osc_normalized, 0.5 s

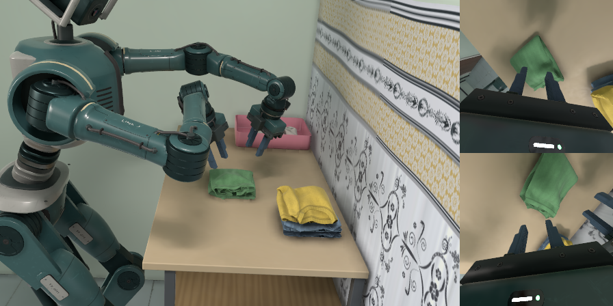R 422 6 133, 35 19 -92, 62 69 38, 37. L 534 110 131, -25 23 -94, 58 -74 -34, 37. Base. Camera 348 -1245 646, 8 93 -37, 100 -6 6

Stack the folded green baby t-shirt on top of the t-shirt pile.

[0.165, 0.027, 0.000, 0.018, 0.297, -0.360, 0.32, 0.011, 0.171, -0.020, -0.166, -0.008, 0.518, 0.32, 0.000, 0.000, 0.000]
